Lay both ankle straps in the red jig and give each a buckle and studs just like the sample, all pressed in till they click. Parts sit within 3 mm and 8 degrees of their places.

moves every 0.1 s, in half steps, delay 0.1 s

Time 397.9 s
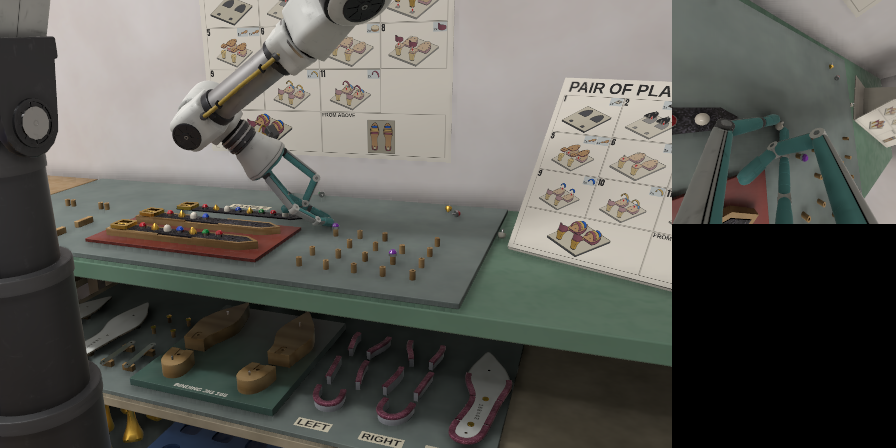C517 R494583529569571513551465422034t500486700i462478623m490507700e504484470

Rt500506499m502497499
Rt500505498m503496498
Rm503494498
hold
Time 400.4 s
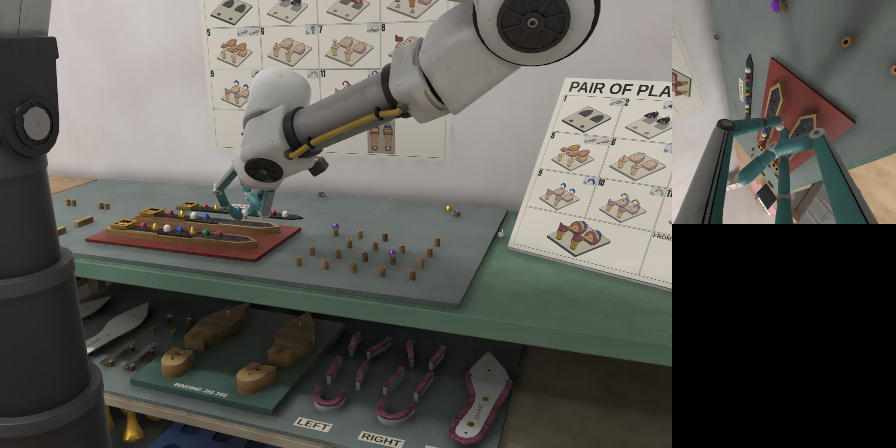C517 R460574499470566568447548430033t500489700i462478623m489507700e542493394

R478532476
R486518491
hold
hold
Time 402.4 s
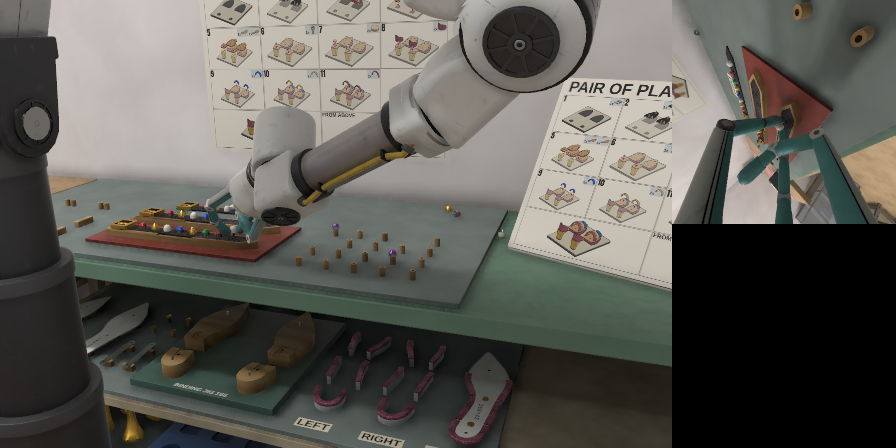C517 R456579495463562569440542431033t500489700i462478623m489507700e538498385

R497502501
R497504501
R497504501
R496504498
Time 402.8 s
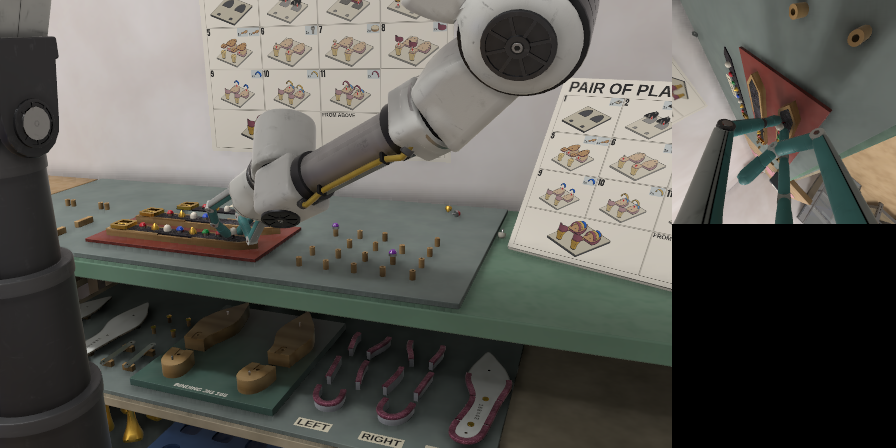C517 R456580495463562569440541431033t500489700i462478623m489507700e538498385

hold
hold
hold
hold
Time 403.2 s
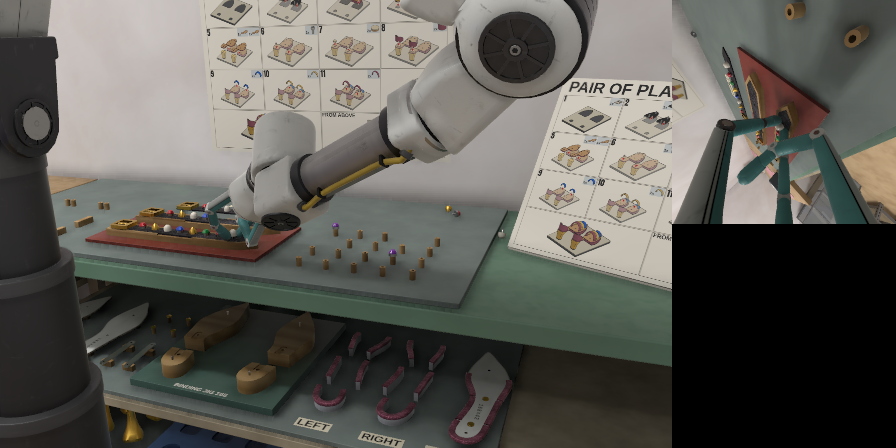C517 R456580495463562569440541431033t500489700i462478623m489506700e538499385

hold
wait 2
Rt500498499m498501499
hold
hold
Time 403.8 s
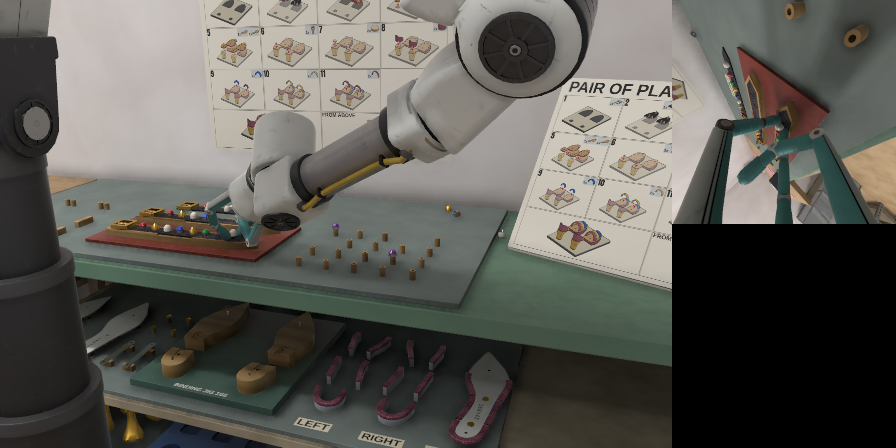C517 R456580495463562569440541431034t500487699i462478623m488507699e538499385

Rt500497500m496502500
Rt500496501m498501501
Rt500496501
hold
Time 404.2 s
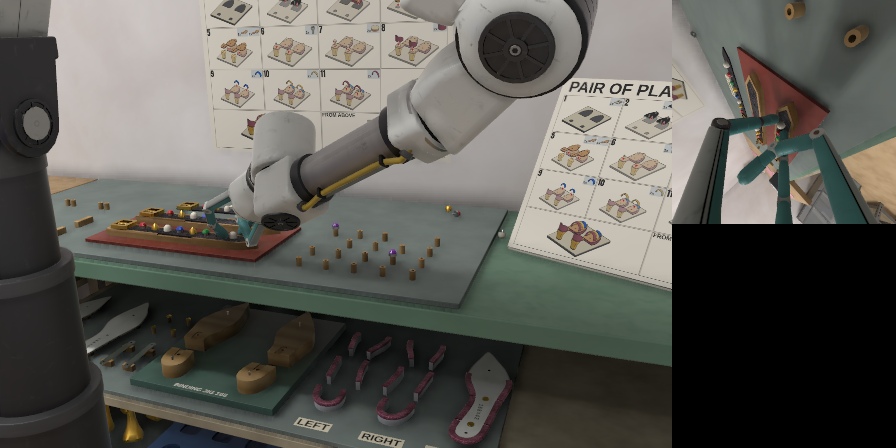C517 R456580495463562569440541431039t500483699i462478623m485509700e538499385

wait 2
R498484499
R500474500
R510470507496504500500
R528474516491508500500
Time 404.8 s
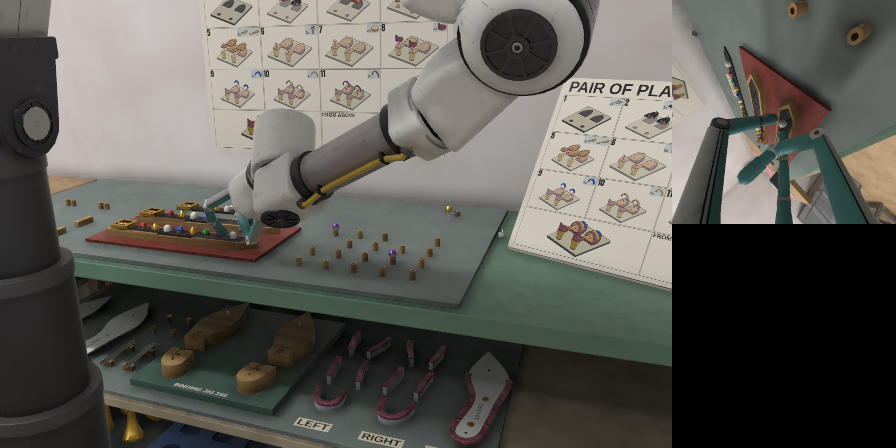C517 R456579495463562569440541431040t500482700i462478623m485509700e538498385

R559478533484518501500
R590482548477526502500
R615486560472530502500
R630488567470532501500
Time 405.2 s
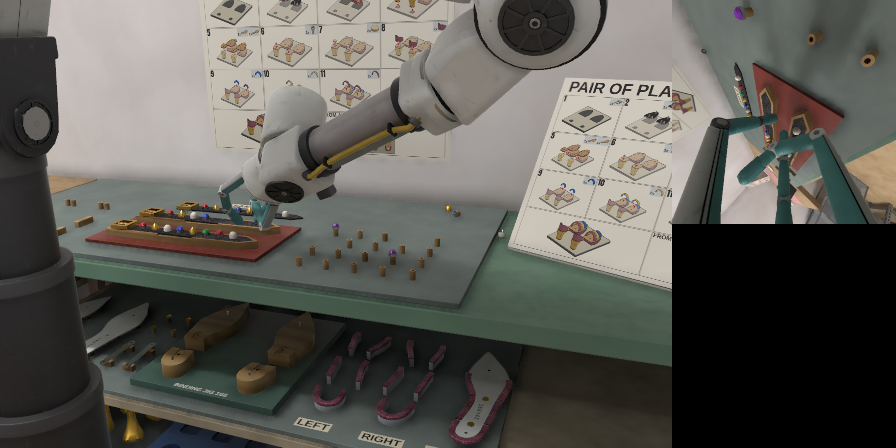C517 R464576499468567567434535434040t500482700i462478623m485509700e542492389

R637490571473534500500
R639492572474536499500
R639494572476536499500
R637494571477536498500
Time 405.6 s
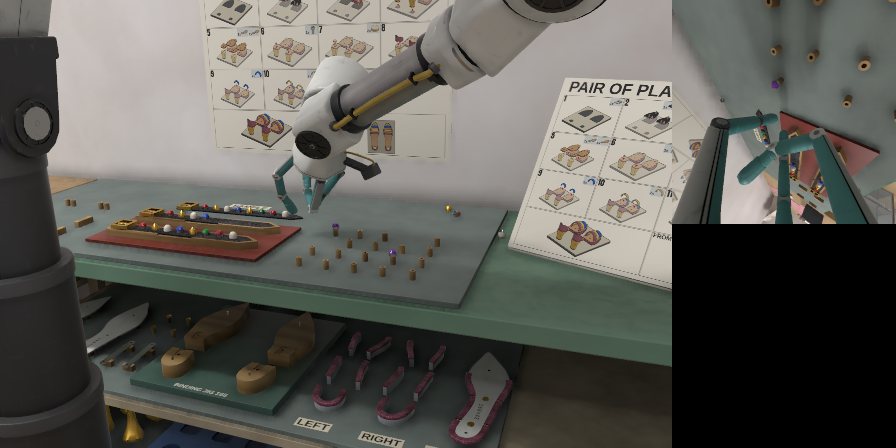C517 R486575510479576561422525442040t500482700i462478623m485509700e547483397

R637496571479536498500
R639496572479536497500
R638496574480538495500
R638496574482538496500
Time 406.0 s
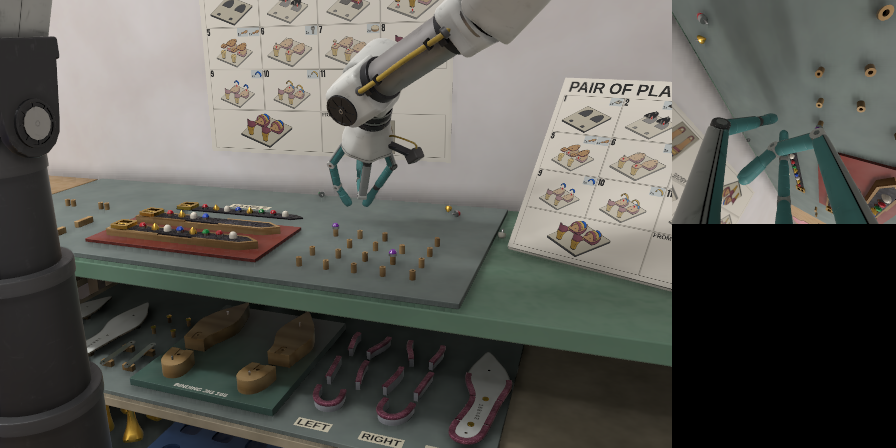C517 R510575522491583555412520456040t500482700i462478623m485509700e549477406

R636498573483540494500
R634498572484540492500
R623500567486538493500
R605500558488536492500e479496576
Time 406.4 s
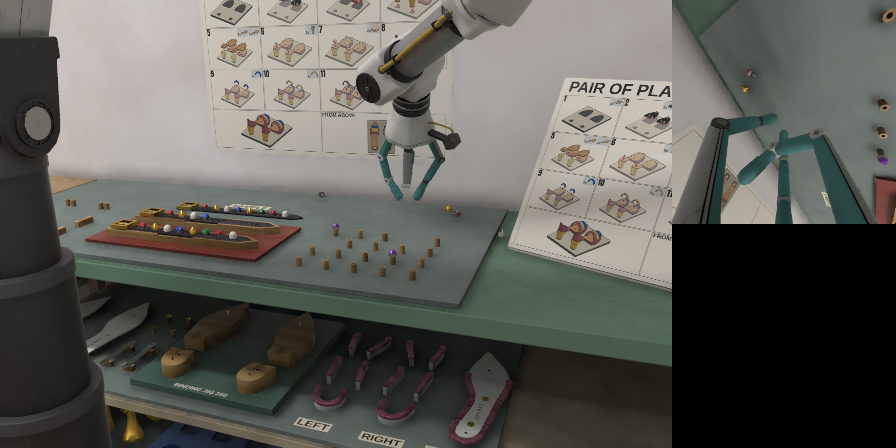C517 R533576534504588547405518473040t500482700i462478623m485509700e547475417

R580504541492528494500e480500559
R553502528495518496500
R529502514497510496500
hold
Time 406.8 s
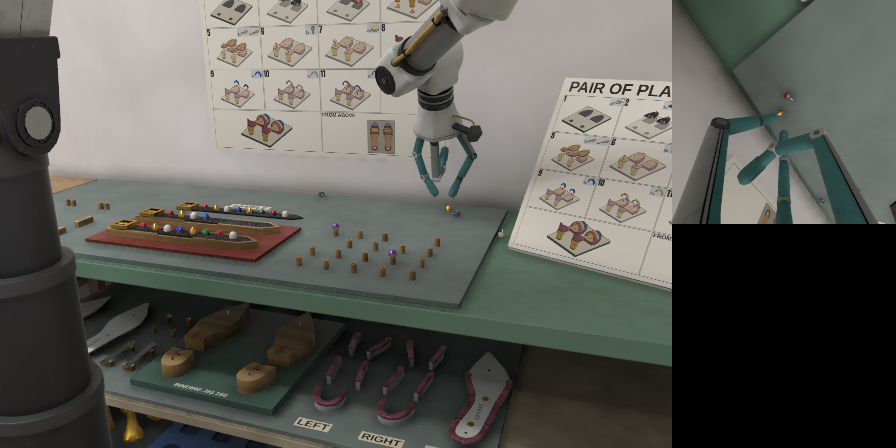C517 R548577541514591540403520488040t500482700i462478623m485509700e544475428

R502498501
hold
hold
hold
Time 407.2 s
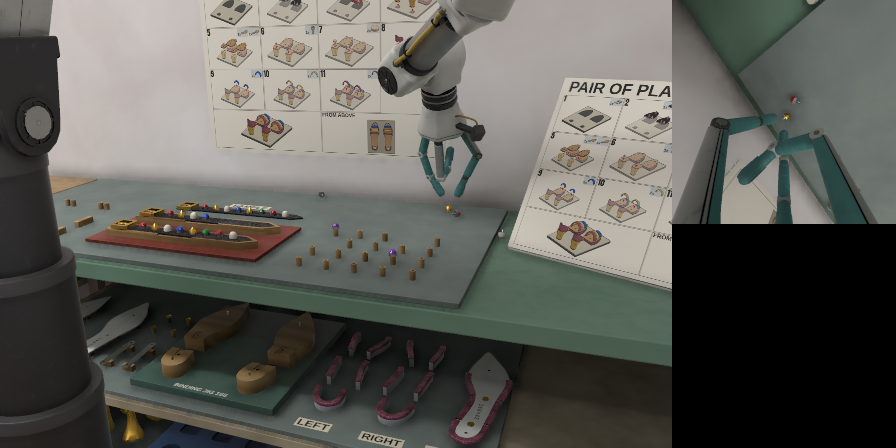C517 R550577542515591539403521490040t500482700i462478623m485509700e543475429

hold
hold
R497496496
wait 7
R495516493520500492500
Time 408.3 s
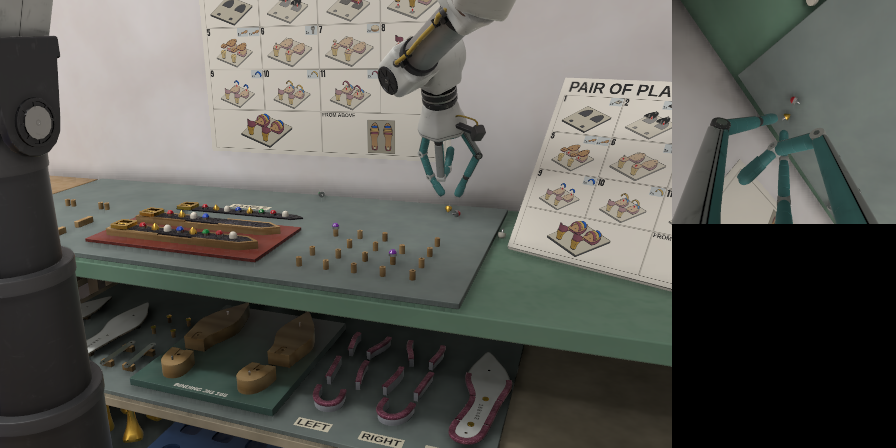C517 R550577542515591539403521490040t500482700i462478623m485509700e543475429

R493534488534500485500
R491544487533498487500
R494534495
R496522505
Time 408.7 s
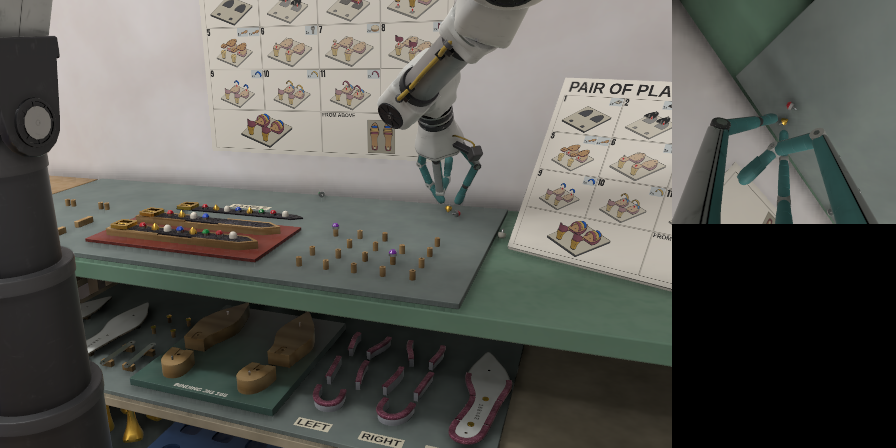C517 R550582541520583551404528493040t500482700i462478623m485509700e544481423

R498514508
hold
hold
hold
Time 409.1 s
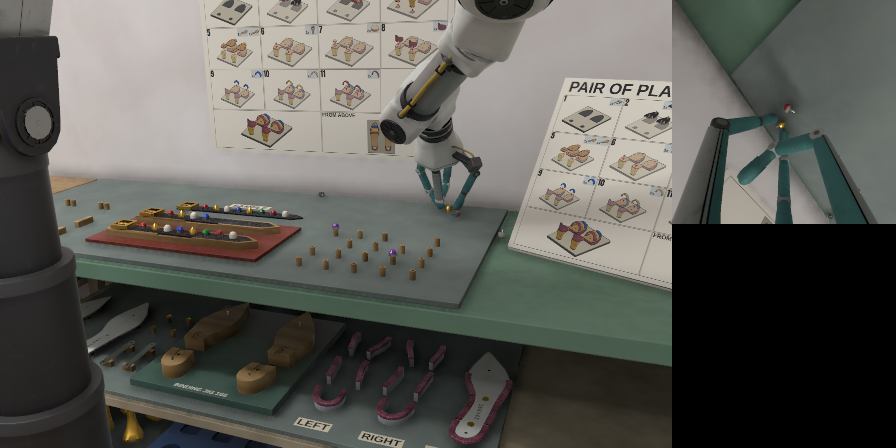C517 R550585543520582554404528493040t500482700i462478623m485509700e542484422

hold
R496498498t500502501m503498500
hold
Rt500503500m503498500
Rt500505499m504498499
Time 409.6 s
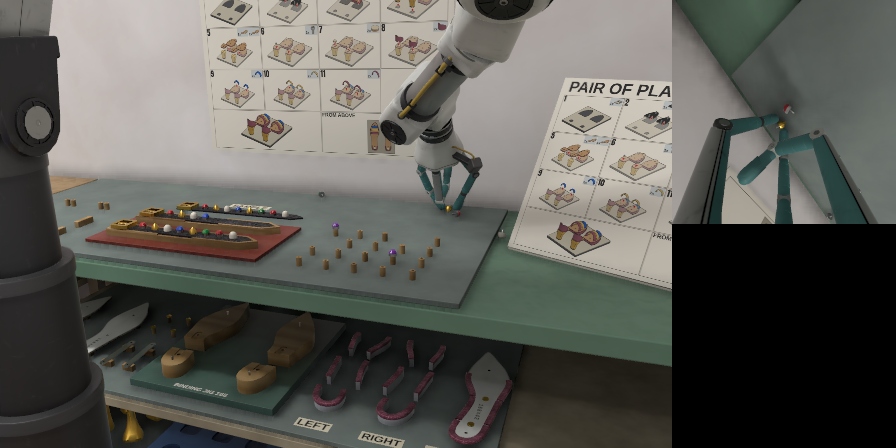C517 R550585543520582554404528493037t500484701i462478623m487507700e542484422

Rm503499500
Rt500504499
Rt500504499m503497499
Rt500505499m504496498
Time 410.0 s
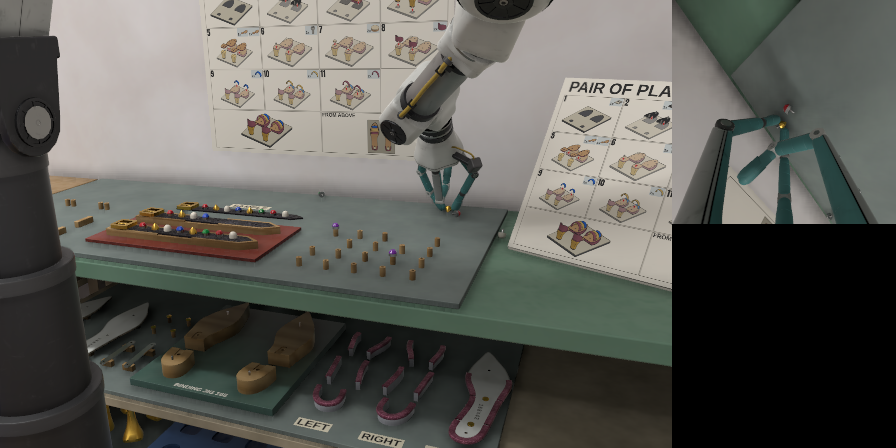C517 R550585543520582554404528493034t500487700i462478623m489507700e542484422

Rm504495498
hold
Rt500505499m503494499
Rm503494498
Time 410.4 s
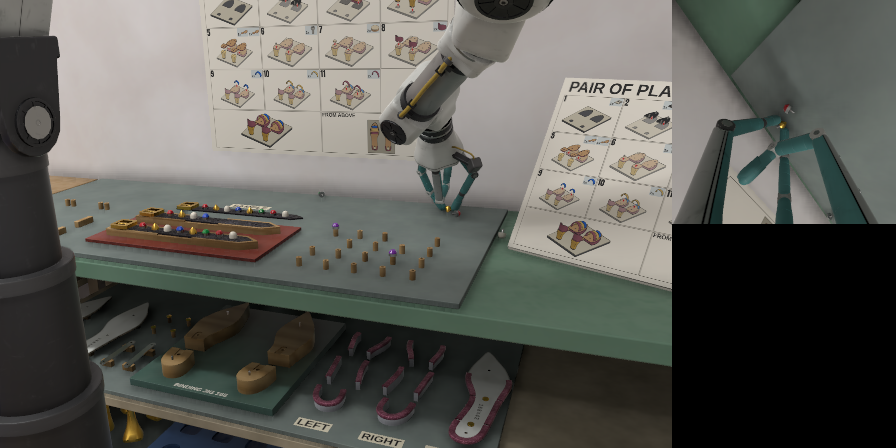C517 R550585543520582554404528493033t500488700i462478623m489507700e542484422

hold
hold
R493488497500510513500
R486480493499520530500
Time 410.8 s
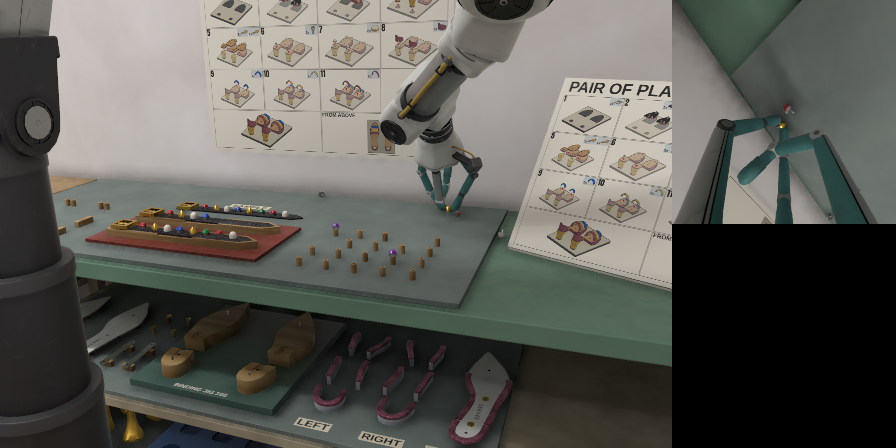C517 R550585543520582553404528493033t500488700i462478623m489506700e542484422

R472472489497538556500
R460472483493554579500
R449476477486566593500
R441480476479572599500
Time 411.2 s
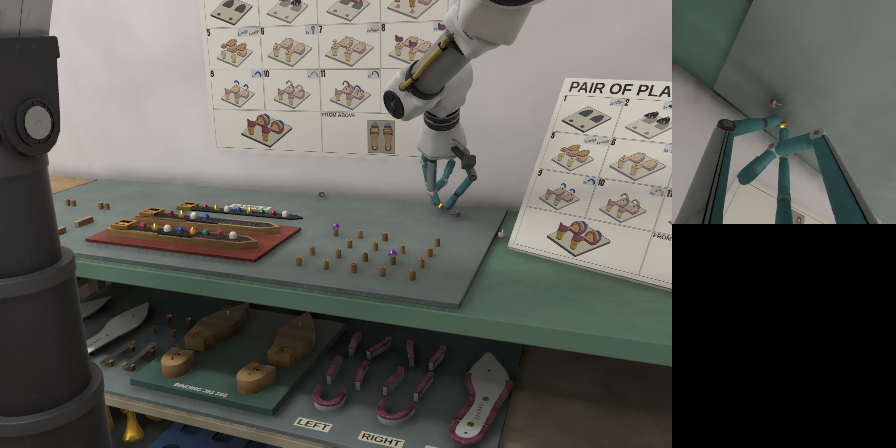C517 R546582540505587549401498515033t500488700i462478623m489507700e544480421

R435486473471574597500
R433488474464574596500
R431494473456574594500
R433498474450572594500
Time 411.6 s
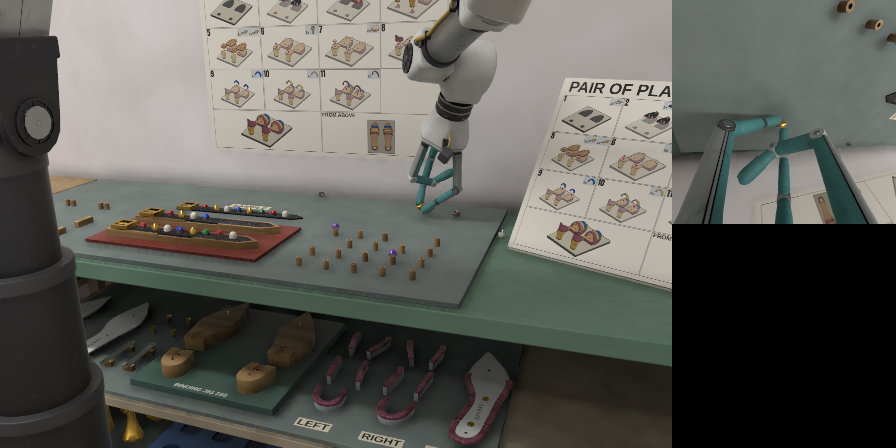C517 R535580535476589539429457555033t500488700i462478623m489507700e545477423

R434502475446568589500
R440504477443562581500e463528558
R451508483451548565500e461526557
R462512486462534546500e466524552
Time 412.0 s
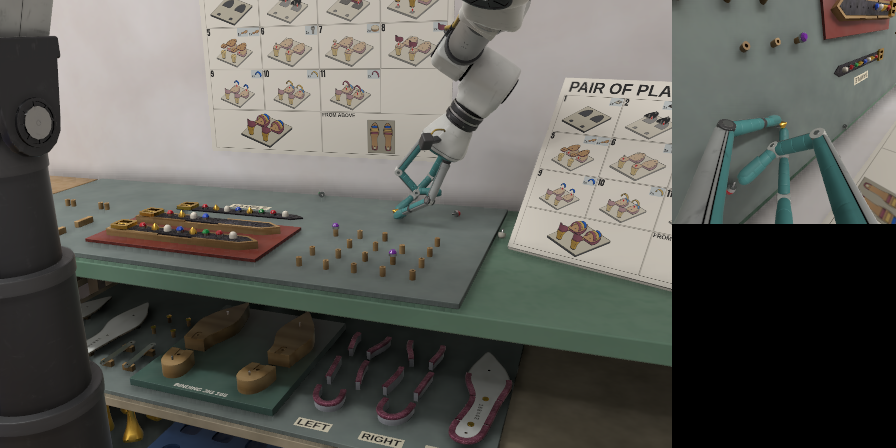C517 R523581531447580527479456587033t500488700i462478623m489507700e541481429

R478508491478520527500
R487504494
hold
hold
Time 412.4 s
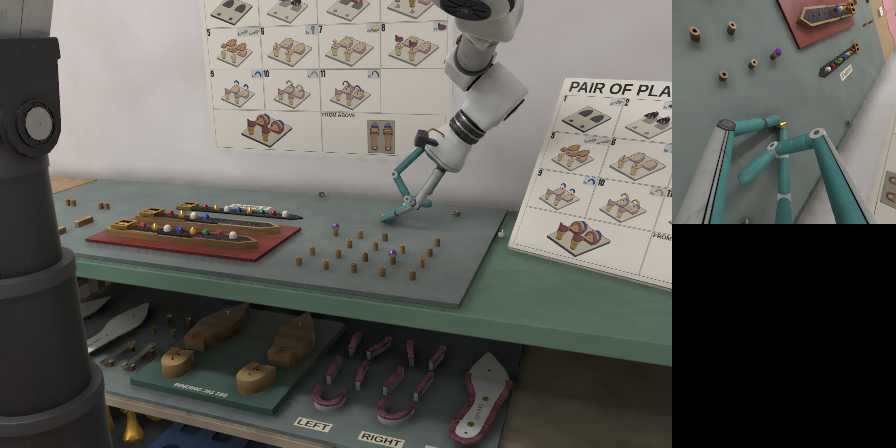C517 R520582529438574524496466594033t500488700i462478623m489507700e537484435

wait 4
R496500498498498499500
R498504499
hold
R497502501
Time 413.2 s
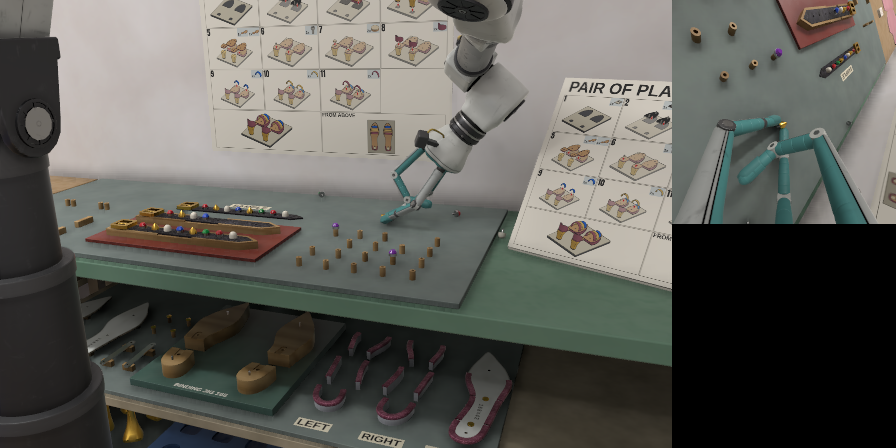C517 R519583529437574523495467594033t500488700i462478623m489507700e537484436

hold
Rt500502499m503498500
Rt500501499m504497499
hold
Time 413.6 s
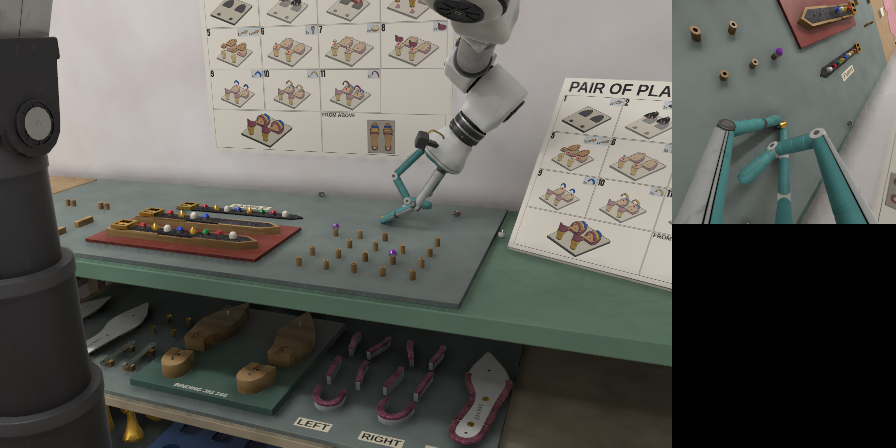C517 R519583529437574523495467594033t500488700i462478623m489507700e536484437

Rt500502499m504495498
Rt500503499
Rt500498499m498499499
Rm497500500
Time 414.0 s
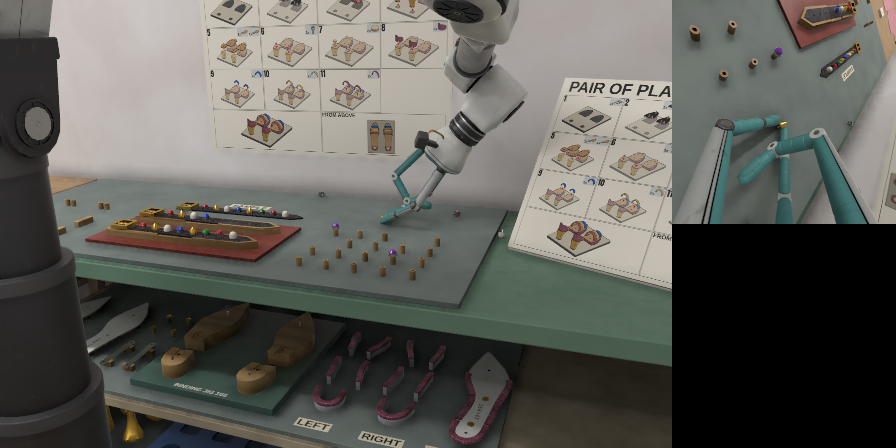C517 R519583530437574523495467594033t500488699i462478623m490507700e536484437

Rm496500500
Rt500495501m496501501
R497498496t500494502m495501502
hold
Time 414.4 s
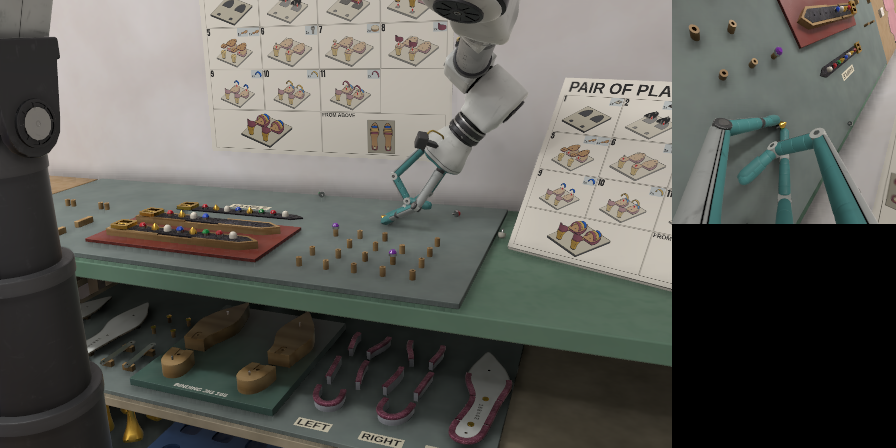C517 R519583530437574523495467594035t500486698i462478623m488508699e536484437

hold
Rt500495501m496502501
hold
Rm496503501
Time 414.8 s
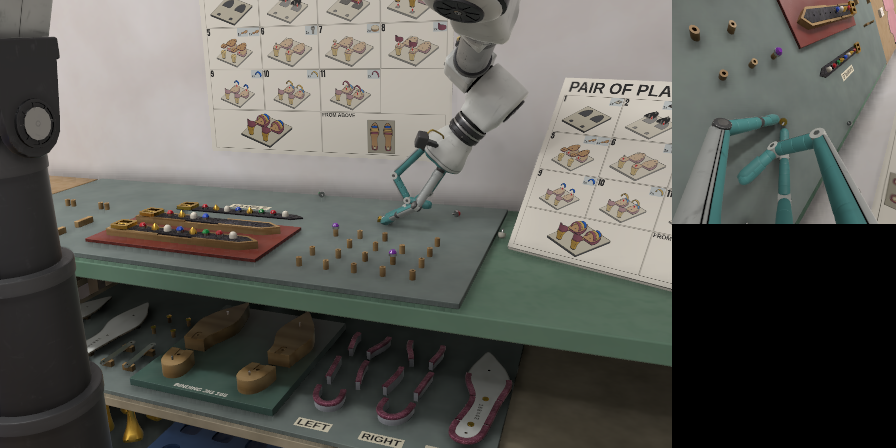C517 R519583530437574523495467594037t500484699i462478623m487508700e536484437

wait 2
R497488496
R497476496502498496500
R495470497509484486500t500499501m501498500
R490470502518468471500t500502500m502498499
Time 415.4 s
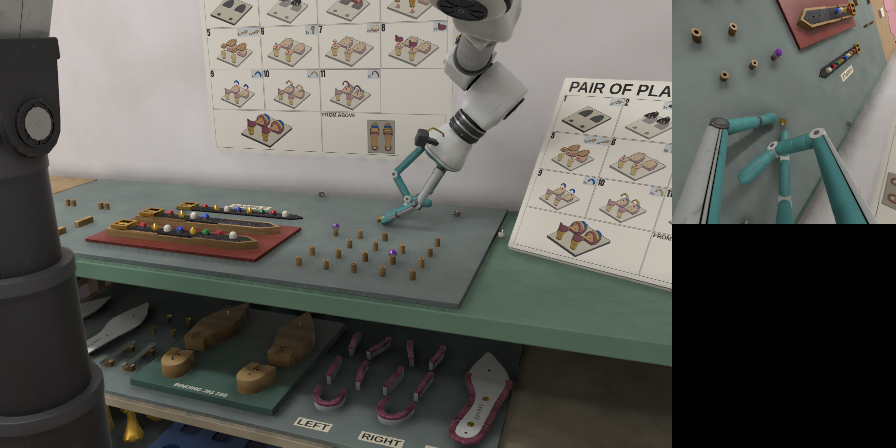C517 R520581529438575523495467594042t500481700i462478623m484511701e537484436

R485474504527442453500m501499499
R480478504532424438500m499500499e519464494
R477482507533408432500e512462508
R475486506530400430500e506464521
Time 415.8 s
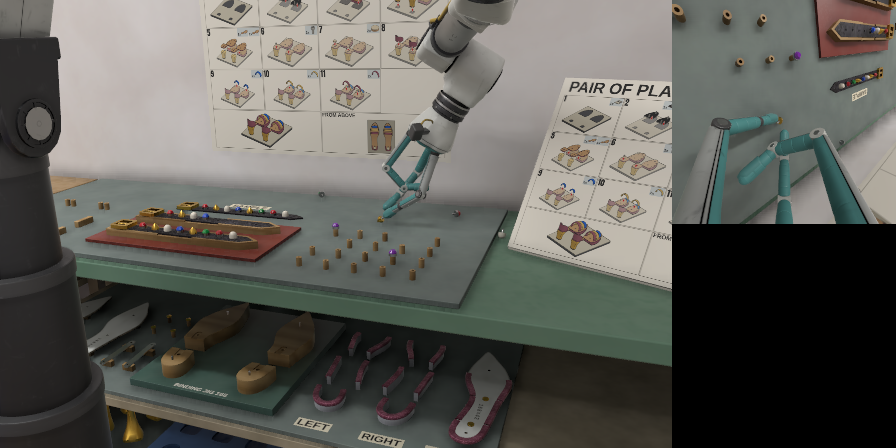C517 R519579530452586517457460581039t500483700i462478623m486509700e540479433

R472488507522394433500
R472492507514392434500
R474492507506388436500
R474494507498388439500
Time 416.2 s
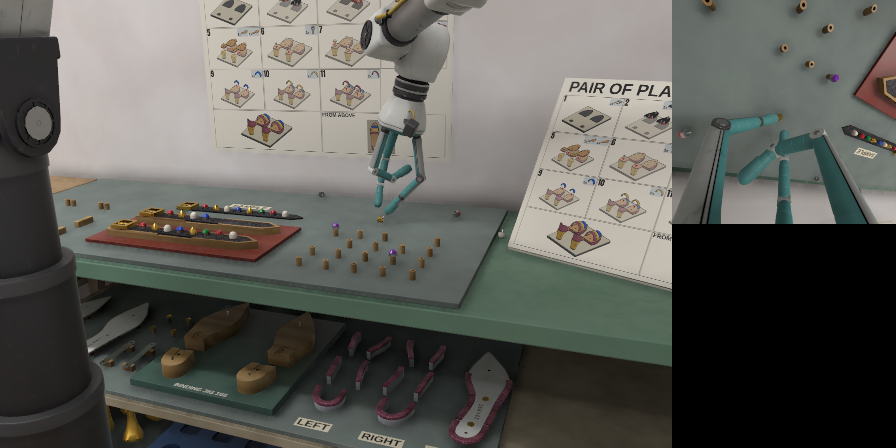C517 R517578530479597509409477536039t500483700i462478623m485509700e540474437

R474496507488386443500e461482576
R474498507481386444500e452480586
R474498507472386448500
R474500507465388449500
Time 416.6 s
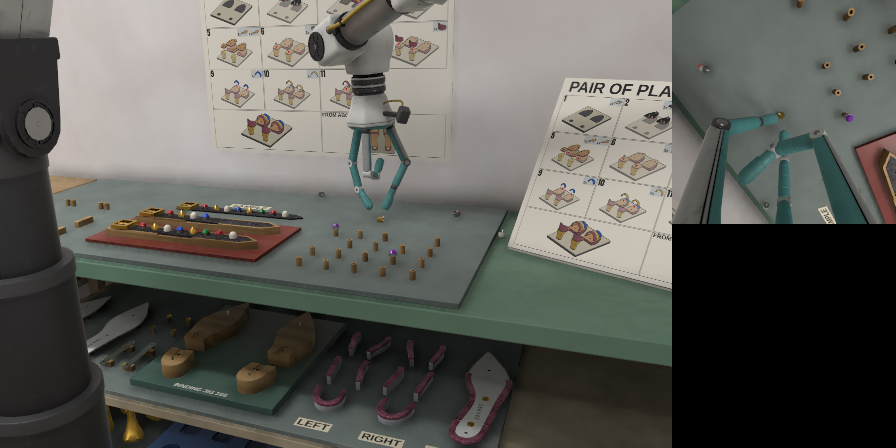C517 R515578531509600499404508474039t500483700i462478623m485509700e535471448

R475502506454390453500
R474504507446392456500
R476504508438396459500
R475506506432400461500
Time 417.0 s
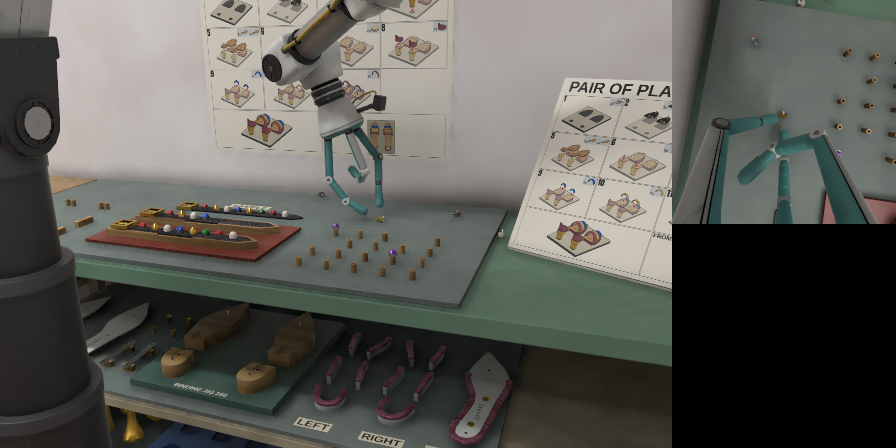C517 R513579531538592490441515421039t500483700i462478623m485509700e523470462

R476508504424404463500e373520583
R478510505420410468500
R479510506425424472500
R484510506437442478500
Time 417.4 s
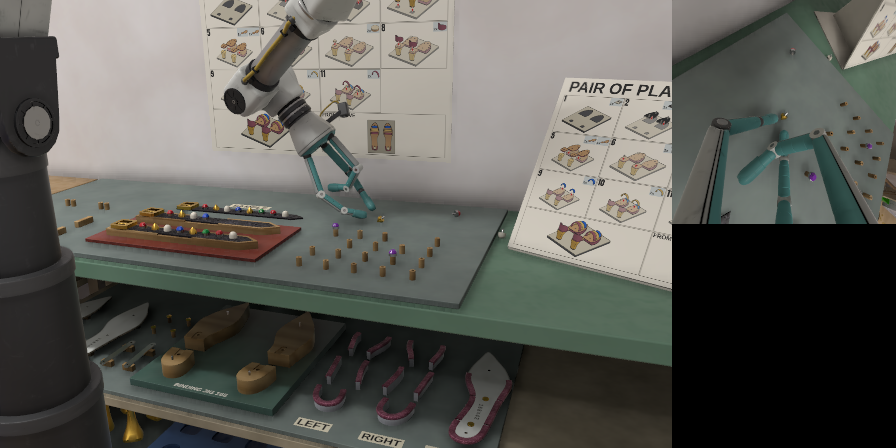C517 R512580531563576481490484402039t500483700i462478623m485509700e504472476

R488506501460464487500
R494502499478482494500
hold
hold
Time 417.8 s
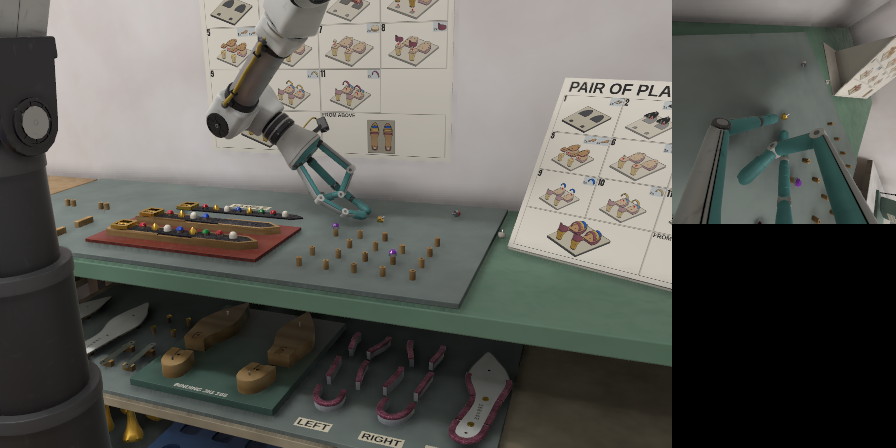C517 R511580532572566479508462408039t500483700i462478623m485509700e490477480

hold
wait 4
R512504494495500482500
R524508492491500469500
R525514490491500469500e435568488
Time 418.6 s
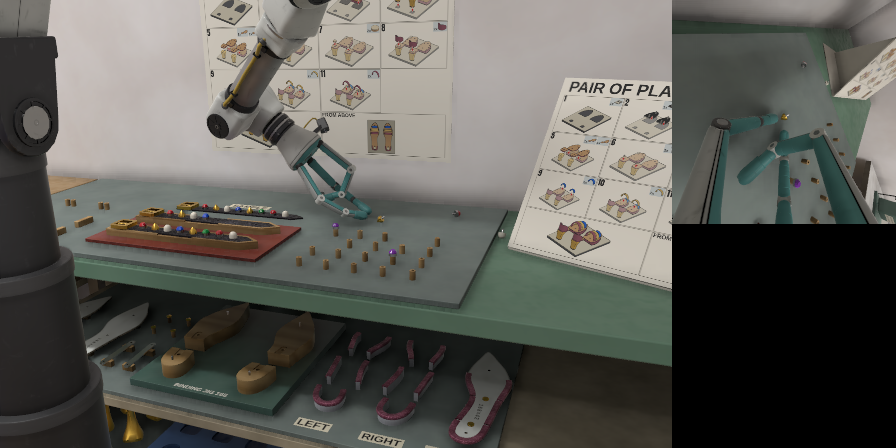C517 R512580532573564479507461408039t500483700i462478623m485509700e489478480

R521512493e462554486
R516510494e487534485
R512508494
hold
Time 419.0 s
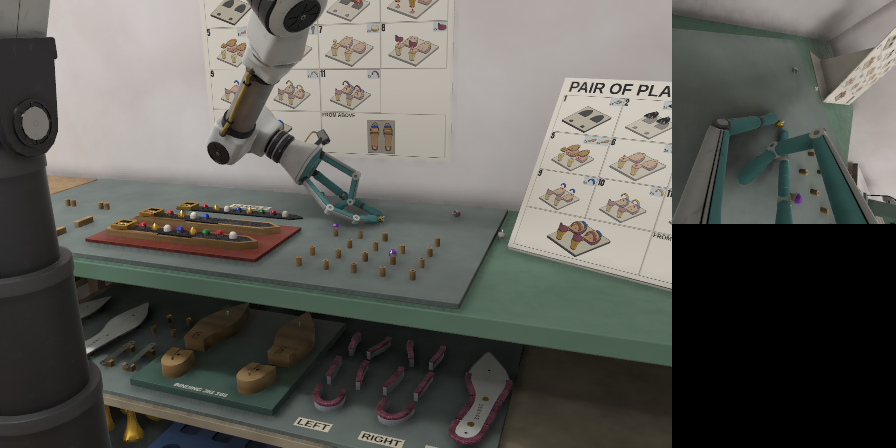C517 R516582531581553476502457410039t500483700i462478623m485509700e482487478

hold
R499498497t500499500
Rt500498500
Rm499500500
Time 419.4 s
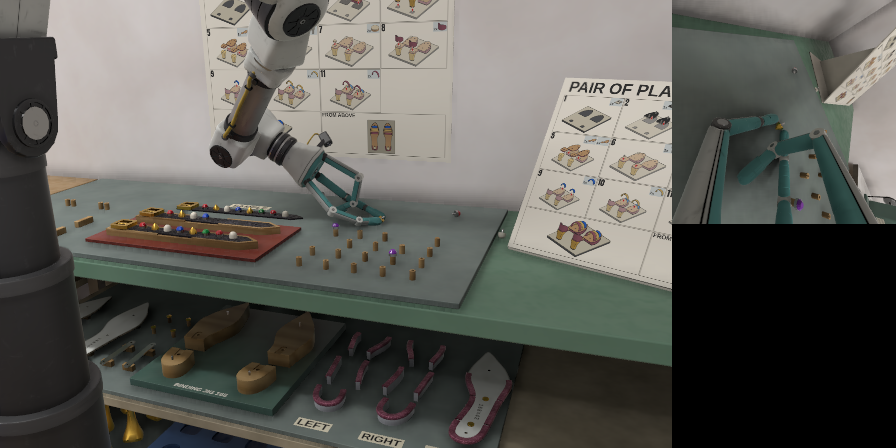C517 R517583530581553476502457410039t500483699i462478623m485509700e482488478

Rt500498500
Rt500502501m502498501
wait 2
Rt500502501m504498500
Rt500503500m504498499
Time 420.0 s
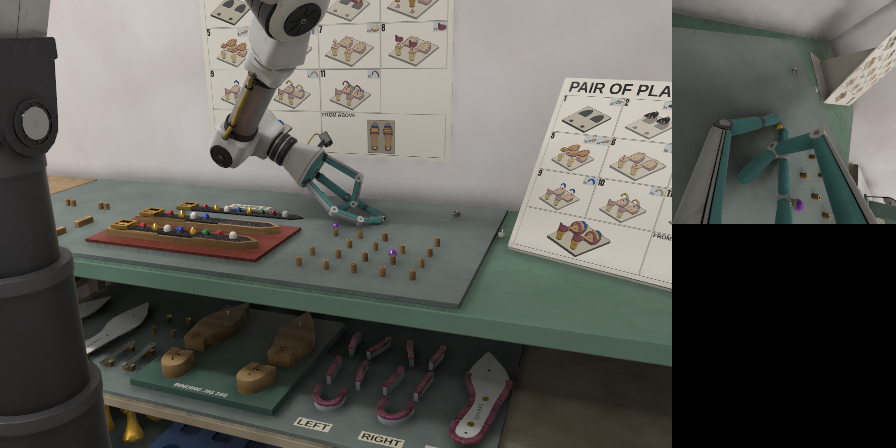C517 R517583530581553476502457410036t500485700i462478623m487507700e482488478

Rt500503500m503498499
Rt500506499m503498499
Rt500506498m503497498
Rm503496498
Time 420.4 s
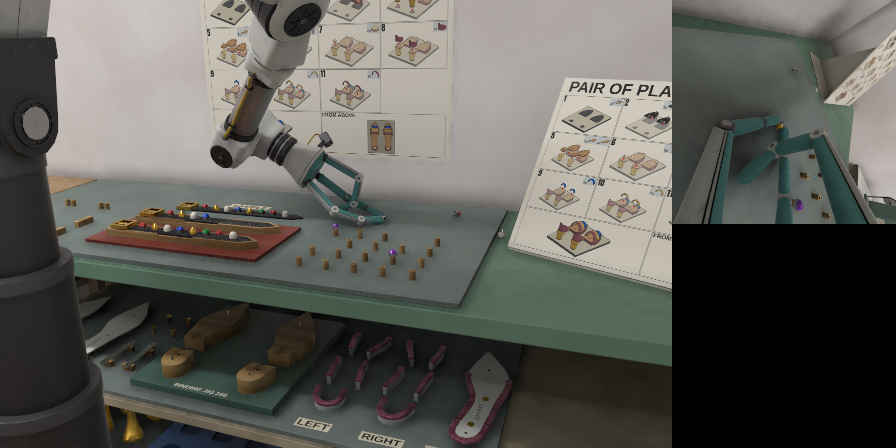C517 R517583530581553476502457410033t500487701i462478623m489507700e482488478

Rt500503498m503494498
hold
hold
Rt500504499
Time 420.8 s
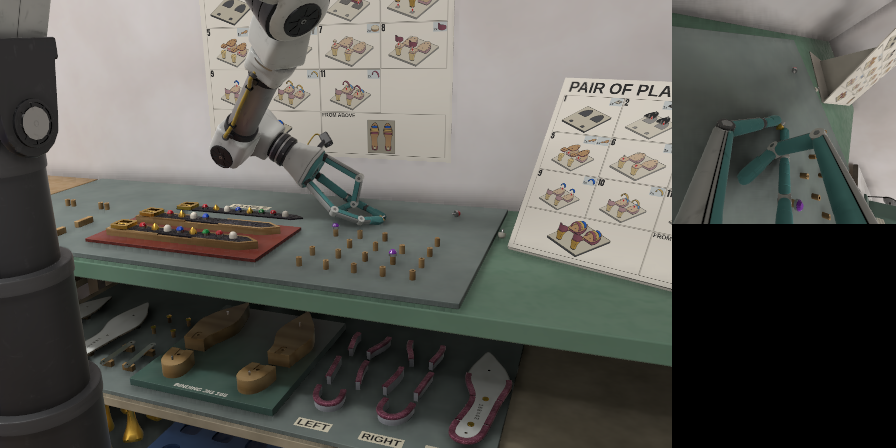C517 R517583530581553476502457410033t500488699i462478623m489507700e482488478

hold
R496496498502500501500
R491486496507500508500
R481474493515500519500
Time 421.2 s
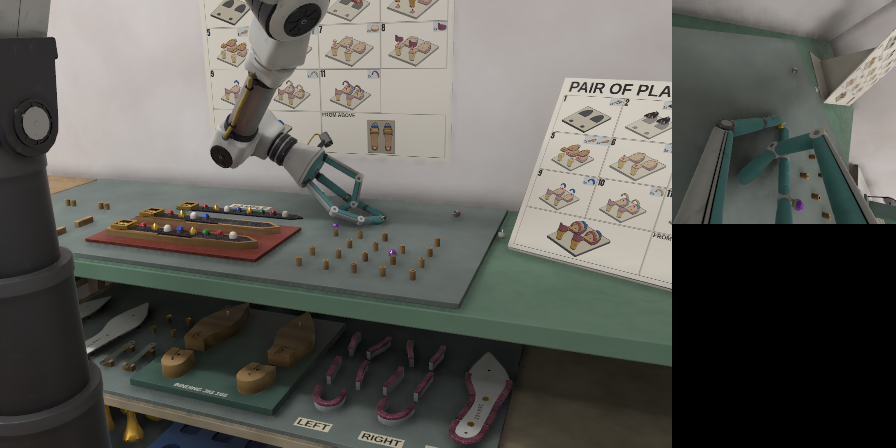C517 R517583530581553477502457410033t500488700i462478623m489507700e482488478

R461464488527500535500e630438474
R441460485539502552500e660434451
R423460480550504566500
R408460480555506578500
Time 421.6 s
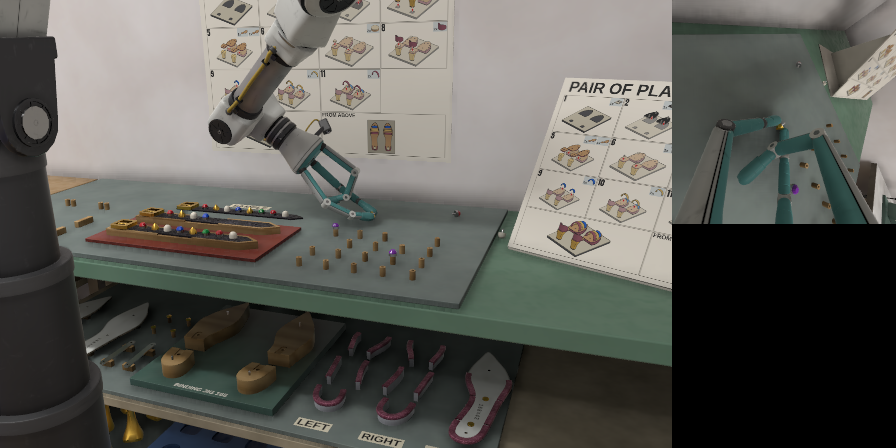C517 R512580529572568484508469405033t500488700i462478623m489507700e499479475

R396466476557508583500
R388472474556510587500
R384480473555510589500
R383486475552510590500
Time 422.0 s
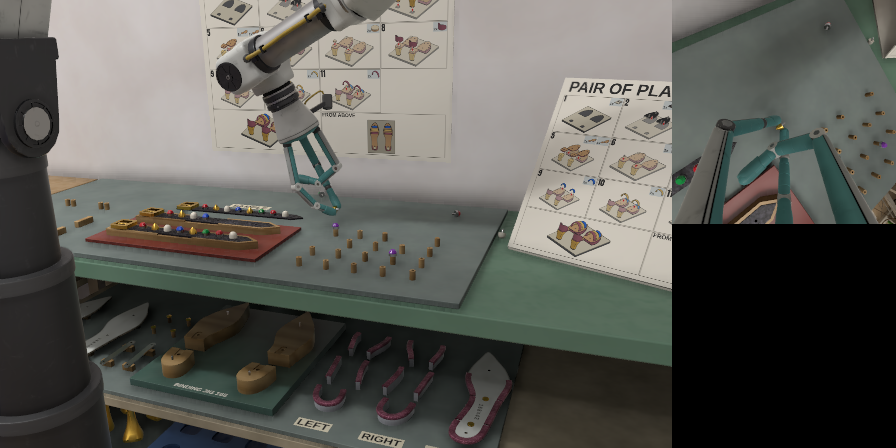C517 R495577527536593507511503401033t500488700i462478623m489507700e525473459

R384494473550510593500
R385498475549508592500
R386506474548508594500
R385510475547506596500
